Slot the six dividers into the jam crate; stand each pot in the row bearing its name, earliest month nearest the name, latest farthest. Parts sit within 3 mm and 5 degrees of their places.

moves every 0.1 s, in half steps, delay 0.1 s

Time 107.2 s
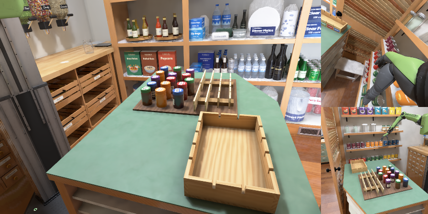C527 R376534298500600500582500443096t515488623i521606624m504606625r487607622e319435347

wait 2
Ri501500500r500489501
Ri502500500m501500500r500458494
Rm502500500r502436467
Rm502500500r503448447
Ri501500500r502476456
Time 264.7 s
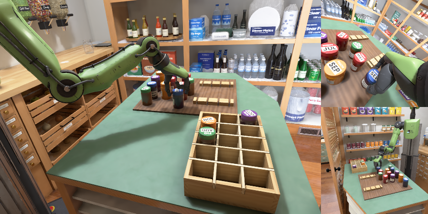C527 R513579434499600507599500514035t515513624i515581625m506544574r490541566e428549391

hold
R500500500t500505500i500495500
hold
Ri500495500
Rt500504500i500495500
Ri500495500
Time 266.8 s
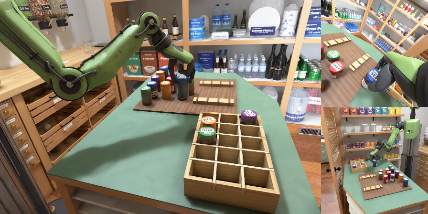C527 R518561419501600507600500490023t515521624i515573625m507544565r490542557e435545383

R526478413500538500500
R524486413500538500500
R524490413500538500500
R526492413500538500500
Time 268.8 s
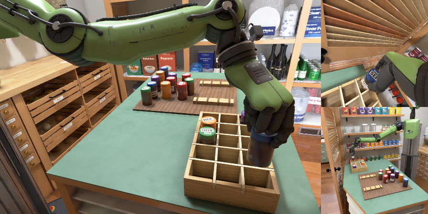C527 R546557326506600503537501407023t515521624i515573625m507545563r490543556e458512354

R500496498
hold
hold
R498518502498496500500
R498542502498494498500
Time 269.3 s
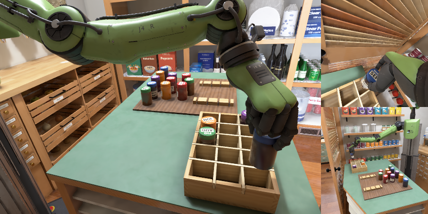C527 R546557325507600503538500407023t515521624i515573625m507545563r490543556e459511353

R498570502500490498500
R500582500500486498500
R500576500500484500500
R500558502500486500500
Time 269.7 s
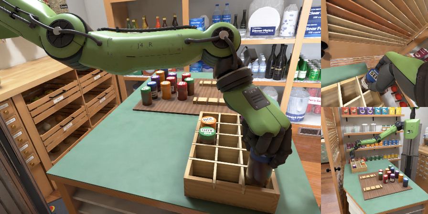C527 R546570325507600502544499410023t515521624i515573625m507545563r490543556e457514355

R500536500500490500500
R500522502500494498500
R500508502500496498500
hold
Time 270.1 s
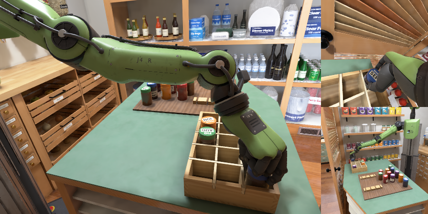C527 R546579325507600503551499414023t515521624i515573625m507545563r490543556e458515357

hold
Rt500513498i502487498
Rt500504499i501495499
Rt500499500i500501500
Rt500498500i500502500
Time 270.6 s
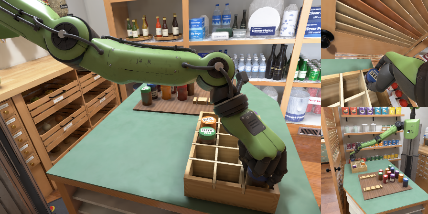C527 R546579325507600503551499414024t515520624i515574625m507545563r490543556e458515357

Rt500497500i499503500
R500498500t500496500i500504500
R500490500500502500500t500494500i500505500m500499505r500498504
R500478500500506500500m500498507r500497506
R498460502500510500500t500497500m500498508r500497507
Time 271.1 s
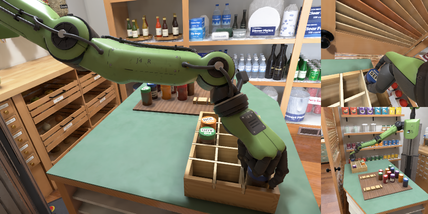C527 R546579325507600503551499414031t515515624i515579625m507544564r490542556e458515357

R497448506500514500500m500500506r500499506
R494446527500512500500m500501504r500500504
R493454551m500501503
R489468579502498500500r500500501
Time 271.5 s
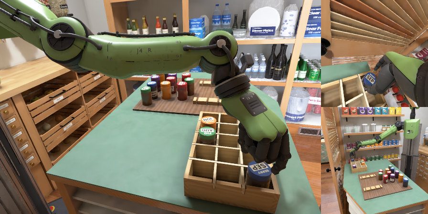C527 R546569327508600502544499410034t515513624i515581625m507543572r490540565e456516355

R485482600502490498500r500500501
R484494610502482498500
R484500612504474498500
R486504612504470498500
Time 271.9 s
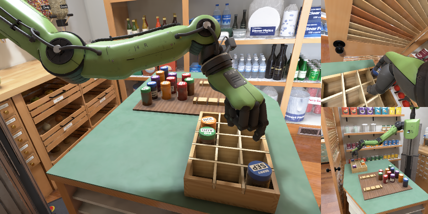C527 R543565346509600503549499413035t515512624i515581625m507544574r490540566e452523357

R486506612504466496500
R486508612504464496500
R487508614506464497500
R489506616506464497500
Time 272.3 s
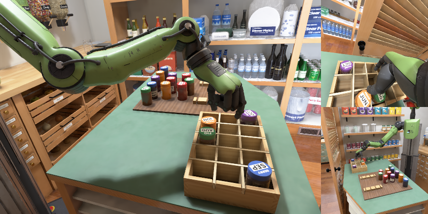C527 R540566369510599508568499427035t515512624i515581625m507544574r490540566e447531361

R489508614506464497500
R487508614506464497500
R487506614506464497500
R487506614506466497500
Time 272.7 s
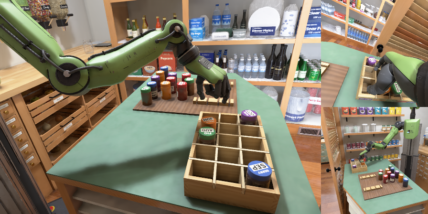C527 R537567392509599514585499447035t515512624i515581625m507544574r490540566e444536371

R487506614506468497500
R485508614506468497500
R487506614506468497500
R487506614506470499500
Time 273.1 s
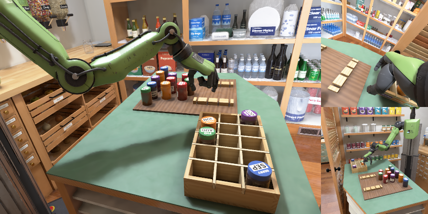C527 R534568416507598520595500469035t515512624i515581625m507544574r490540566e442540383

R484506612506472499500
R485508614506472499500
R486508612504472500500
R486504610504474500500
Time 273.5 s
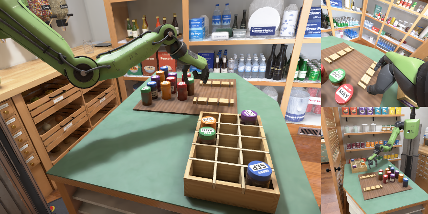C527 R532570439503597525599500489035t515512624i515581625m507544574r490540566e441540396

R486504602504476500500
R490504581504482500500
R493502557502488500500
R495502529
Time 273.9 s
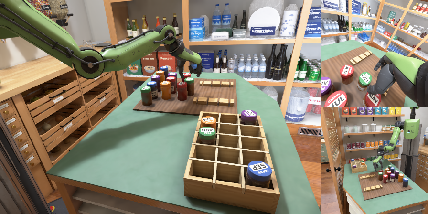C527 R529571459498596527600500507035t515512624i515581625m507544574r490540566e442536409

R497500510500498500500
hold
R500500500
R500504500
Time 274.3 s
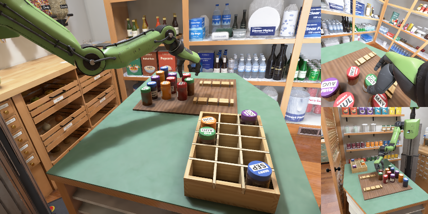C527 R529571463497596527600500510035t515512624i515581625m507544574r490540566e442535411

R500520500
R500536498
R500540498
R500536500
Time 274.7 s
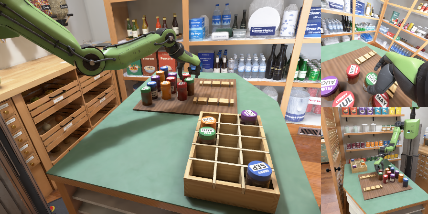C527 R529575463497596527600500510035t515512624i515581625m507544574r490540566e442535411

R500522500
hold
hold
Rt501504500i500496500
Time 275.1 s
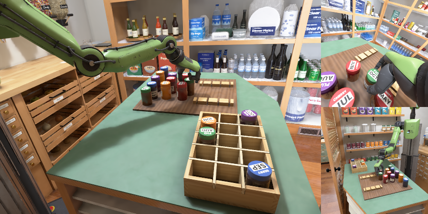C527 R529580463497596527600500509035t515512624i515581625m507544574r490540566e441536411

Rt501505500i500495500
Rt500505500i500495500
Rt500504500i500495500
Rt500504500i500495500
Ri500499500
